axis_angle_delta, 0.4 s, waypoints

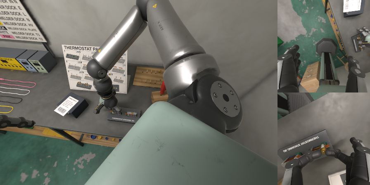R 421 -217 53, 1 1 -100, 98 19 1, 7, tips 0 -14 130, 23 78 145, 0 11 131, -23 84 143. L 398 103 361, 0 0 -100, 0 -100 0, 126, tips 0 76 145, 23 -74 147, 0 -74 147, -23 -74 147. Base. Head -52 52. Camera 101 -60 638, 38 -48 -79, -79 -62 0

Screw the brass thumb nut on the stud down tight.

right position: -0.1 0.0 -0.1; rotation: -0.06 -0.03 1.00 4.2; gripper: 1.0; thumb: 0.0 -0.1 0.0; index: 0.0 0.0 0.0; middle: 0.0 0.0 0.1; ring: 0.0 0.0 -0.1
left position: 0.0 0.0 0.0; rotation: -0.31 -0.95 0.01 0.1
base: 0.0 0.0 0.0
